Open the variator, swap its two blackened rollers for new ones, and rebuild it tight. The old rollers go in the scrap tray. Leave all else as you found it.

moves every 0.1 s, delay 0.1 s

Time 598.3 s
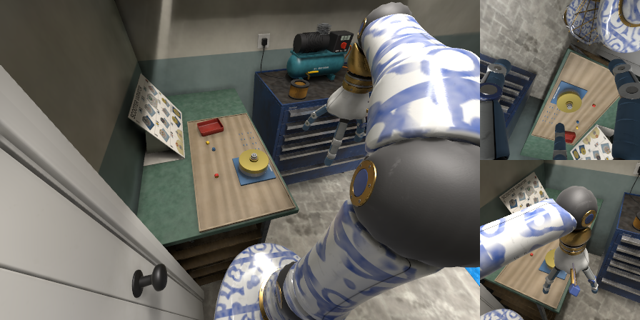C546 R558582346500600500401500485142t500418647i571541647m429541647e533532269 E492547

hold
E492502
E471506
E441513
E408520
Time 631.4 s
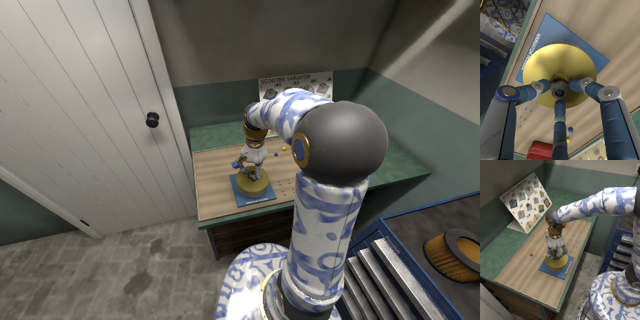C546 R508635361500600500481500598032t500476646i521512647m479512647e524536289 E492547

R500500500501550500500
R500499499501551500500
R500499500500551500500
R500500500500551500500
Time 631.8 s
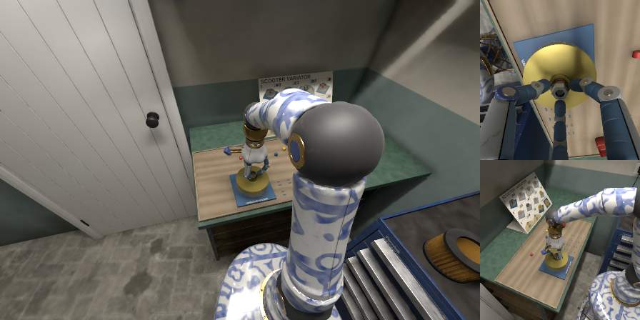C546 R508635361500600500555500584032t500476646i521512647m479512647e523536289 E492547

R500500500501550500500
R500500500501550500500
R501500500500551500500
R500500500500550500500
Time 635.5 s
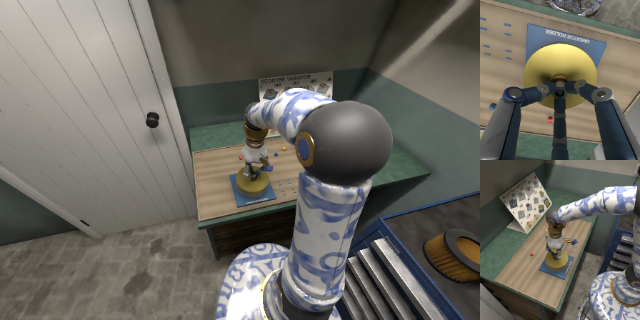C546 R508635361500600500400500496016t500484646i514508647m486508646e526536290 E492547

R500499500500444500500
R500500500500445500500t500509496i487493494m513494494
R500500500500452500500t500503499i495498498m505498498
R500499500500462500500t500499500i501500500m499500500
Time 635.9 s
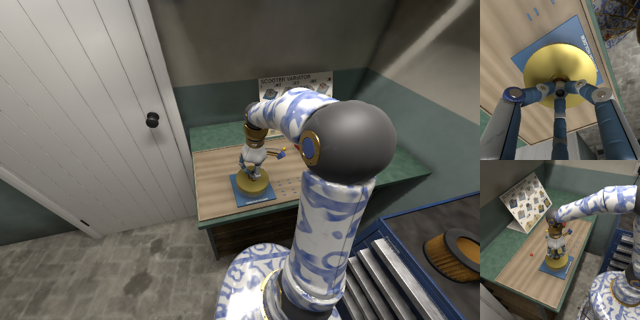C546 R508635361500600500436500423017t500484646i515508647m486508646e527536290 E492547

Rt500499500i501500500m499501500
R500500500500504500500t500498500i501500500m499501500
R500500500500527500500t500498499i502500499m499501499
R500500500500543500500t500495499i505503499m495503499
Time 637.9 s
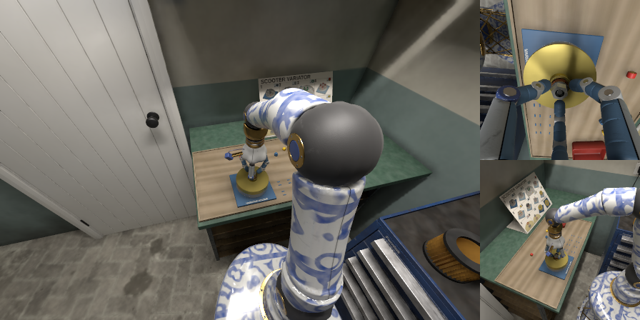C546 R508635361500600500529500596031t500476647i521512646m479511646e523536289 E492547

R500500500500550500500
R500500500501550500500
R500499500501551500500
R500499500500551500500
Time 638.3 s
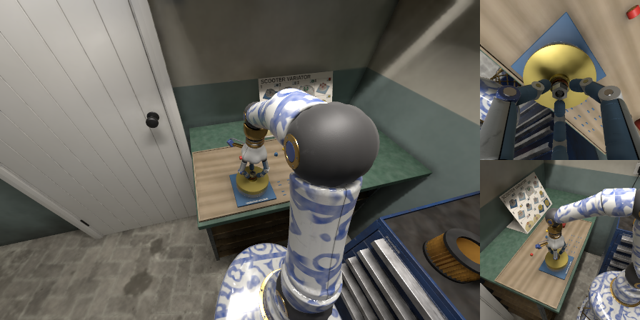C546 R507635361500600500587500550031t500476647i521512646m479511646e522536289 E492547

R500500500500550500500
R500500500501550500500
R500500499501551500500
R500500499500549500500t500503500i498499500m502500500
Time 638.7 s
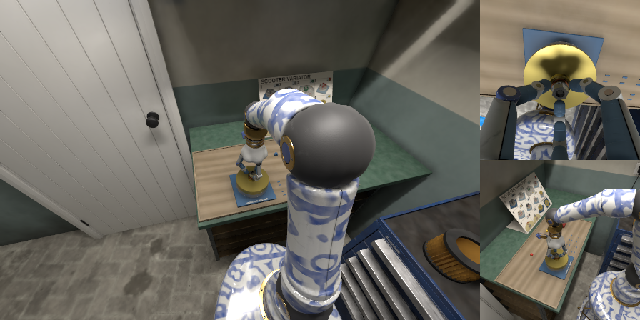C546 R507635361500600500597500474031t500476647i521512646m479511646e521536289 E492547

R500500500500541500500t500505500i496498500m504499500
R500500500500530500500t500505500i496498500
R501500500500516500500t500505500i496498500m503498500
R500500500500505500500t500505500i496498500m503498500
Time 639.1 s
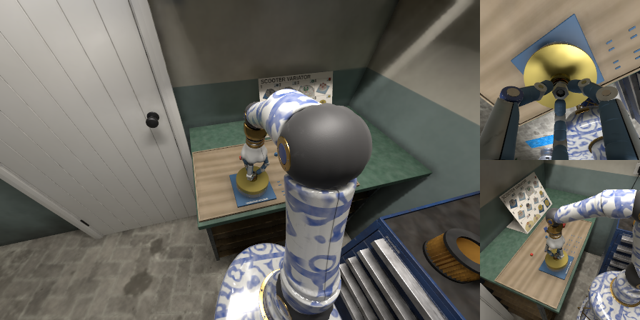C546 R508635361500600500564500423025t500481647i518511646m482511646e520536288 E492547

Rt500501500i496498500m503498500
Rt500499500i500499500m503498501
Rt500502499i498499499m500499500
Rt500508497i493495496m506496497
Rt500512495i487493493m511494493
Ri488493494
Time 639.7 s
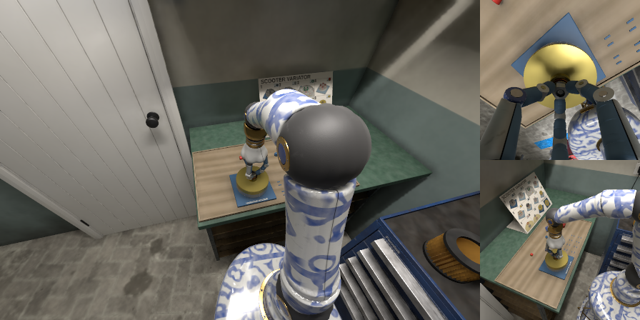C546 R507635361500600500560500420018t500484647i515509646m485509646e519536288 E492547

hold
Rm510494495
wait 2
R500500499500478500500
R500500499500457500500
R500500500500450500500i489492494m511494494
R500500500499449500500t500512495i487491493m513493493
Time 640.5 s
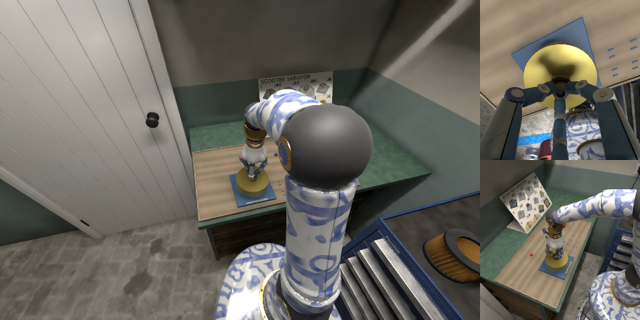C546 R507635361500600500582500443017t500484647i514509646m485508646e520536288 E492547

R501499500499448500500t500513494i486490492m515492492
R501500500500449500500i485490491m515492491
R501500500500449500500
R501499500500449500500
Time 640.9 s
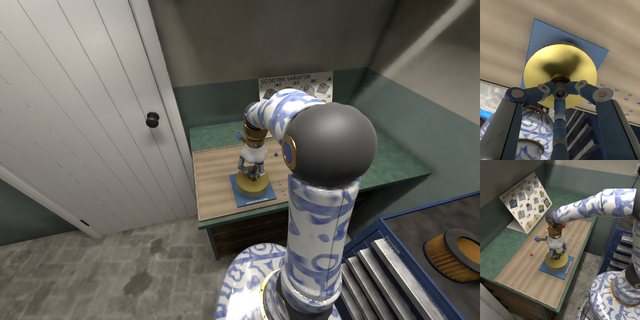C546 R508635361500600500598500518017t500485647i514509646m485508646e521536289 E492547

R500500500500448500500
R500500500500448500500
R500499501499449500500
R500499501499449500500
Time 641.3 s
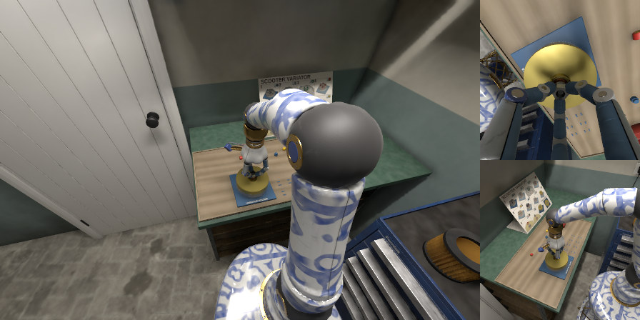C546 R507635361500600500557500582017t500485647i514509646m485508646e523536289 E492547

R500500501500449500500
R500500501500448500500
R500499501500449500500i486490492m516493492
R500499501500449500500
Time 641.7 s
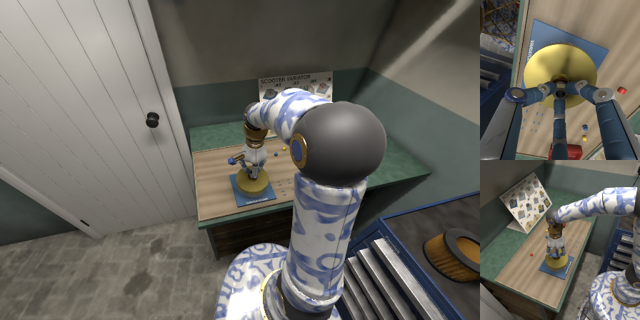C546 R508635361500600500483500599016t500485647i514509646m485508646e524536289 E492547

R500500501500448500500
R499500501500448500500
R499499501500449500500
R499499500500448500500
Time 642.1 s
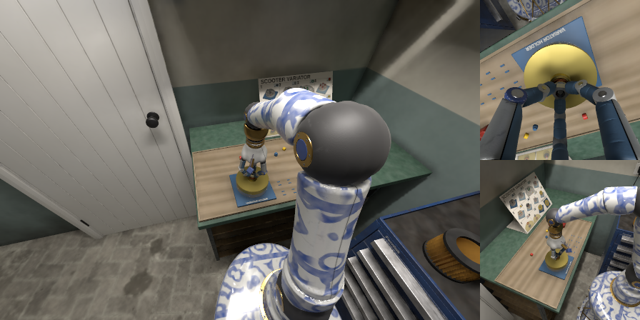C546 R508635361500600500419500558016t500484647i514508646m486508646e525536289 E492547

R499500500499448500500
R499500500499449500500
R499498500500449500500
R500497500500452500500
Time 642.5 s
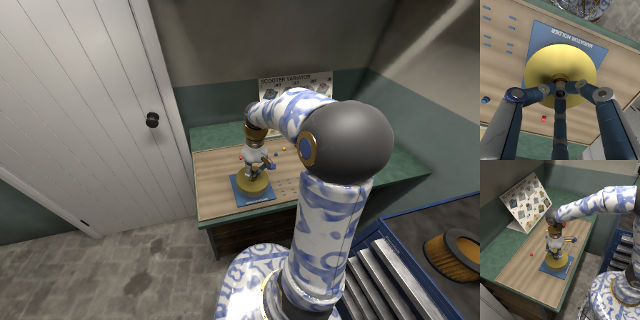C546 R508635361500600500401500484016t500484647i515508646m486509646e526536290 E492547

R500498500500470500500
hold
Rt500512494i487492493m511493493
Rt500510496i489494495m509494495
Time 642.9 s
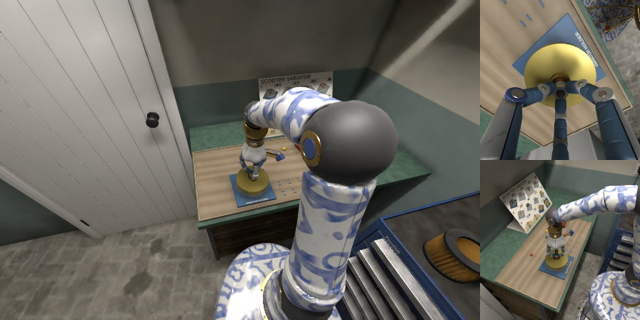C546 R508634361500600500419500441017t500485647i515508646m486509646e527536290 E492547

hold
R500498500
R499495500i489493494
R496486499
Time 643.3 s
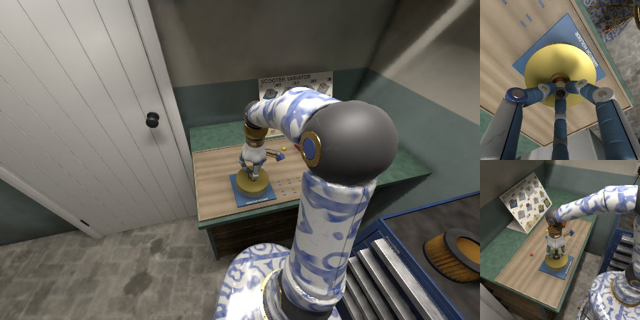C546 R508634361500600500419500441017t500485647i515509647m486509646e527536289 E492547

R489480497
R475487494m509493495
R461499491
R456511490
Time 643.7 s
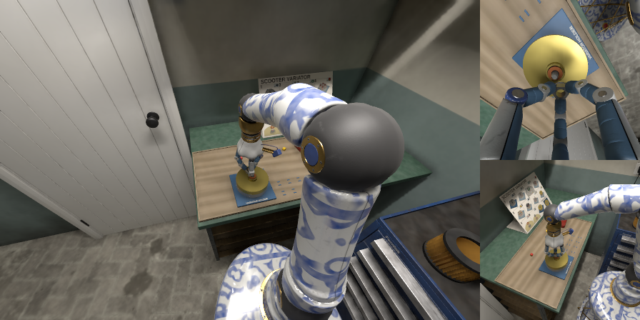C546 R502628359500600500419500442017t500485647i515508647m486509646e526535287 E492547

R458519490t500510495
R461526491i488493494m510493495
R465532492t500512494i486492493m512492494
R473536493t500513493i485491491m513491492
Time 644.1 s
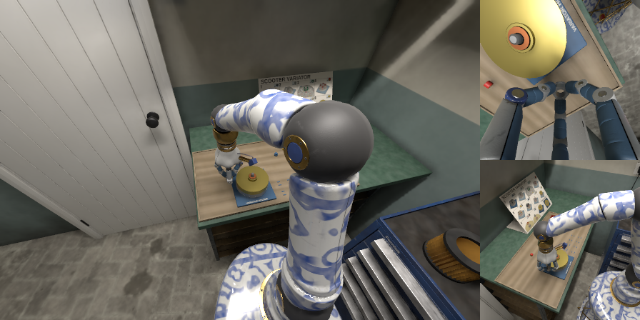C546 R484635355501600500419500442017t500485647i515509646m486509646e521537292 E492547

R483536495i484490491m514490491
R491531497
R497524499e492506509
R500516500
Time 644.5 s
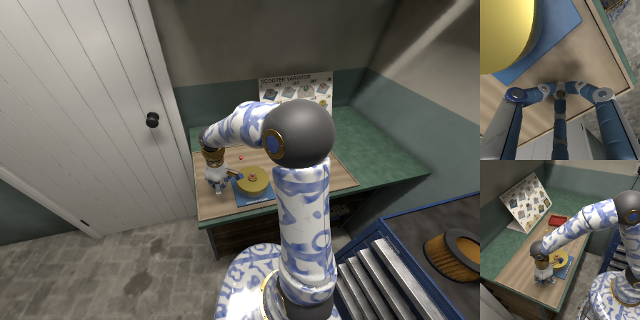C546 R475651353501600500419500442016t500485646i515509646m486508646e516541300 E492547

R501509500
R501504500t500511495i487492493m512493494
Rt500509496i489494495m509494495
hold
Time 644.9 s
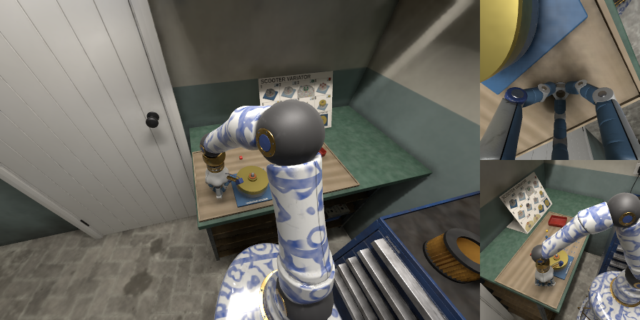C546 R475655353500600500419500442016t500485646i515509646m486508646e514542302 E492547

hold
Rt500505498i495496498m505497498
Rt500499500i500499500m501500500
Ri501500500m499500500
R500501500t500499500i501501500m499501500
Rt500498500i502501500m498501500
Rt500497500i502501500m498501500
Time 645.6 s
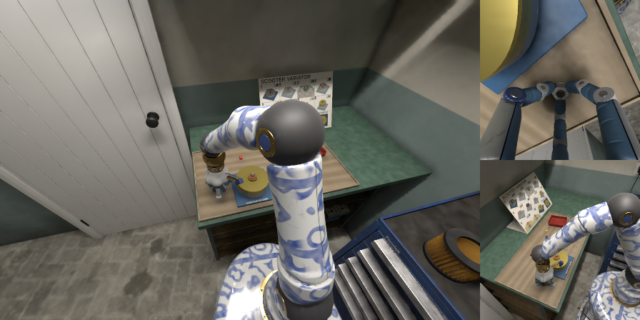C546 R475656353500600500419500442020t500483647i516509647m484510646e514542302 E492547

Rt500492500i506504500m494503500
Rt500494500i506503500m496502500
Ri504502500
hold
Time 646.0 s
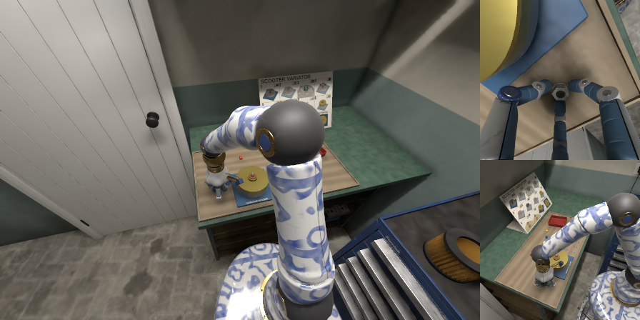C546 R475656353500600500419500442031t500476647i521512647m480512646e514542302 E492547

R500494500
R500483500m499500500
R503473501
R508466502
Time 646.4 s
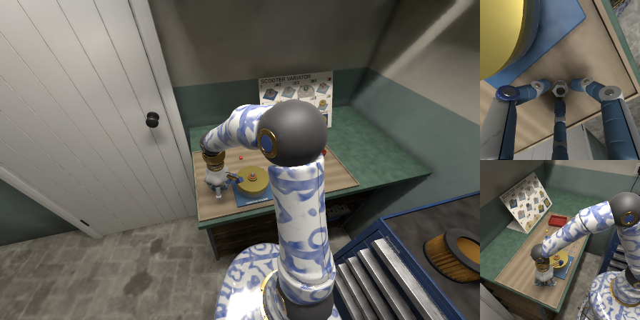C546 R475652353500600500419500442034t500475647i522513647m479512646e515541300 E492547

R515463504
R524464506
R532468508
R536475508
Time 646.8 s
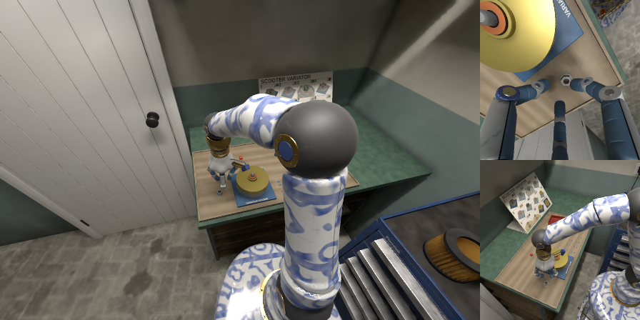C546 R481637354500600500419500442034t500475647i522513647m478512646e520537292 E492547

R539480510
R541485510
R538489509
R530493507
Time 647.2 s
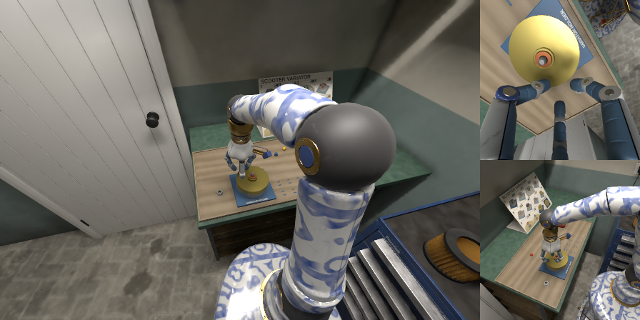C546 R498627359499600500419500442034t500475647i522513647m478512646e525535287 E492547

R520496505
R509499502
hold
R500500500
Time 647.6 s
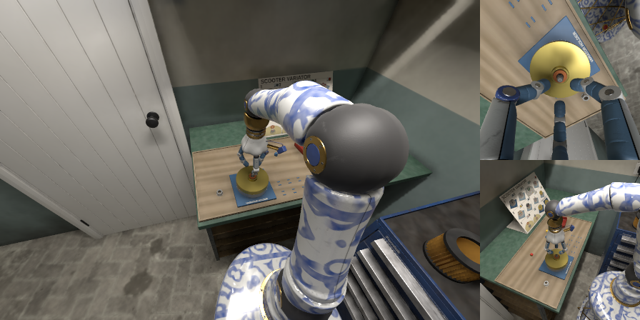C546 R508625361500600500419500442034t500475647i522513647m478512646e527535286 E492547

hold
Rt500497501i502501501m498502501
Rt500483504i514508504m486508504
Rt500463504i531518504m468519504
Rt500454500i542524500m458524500
Rt500461496i536521496m464521496
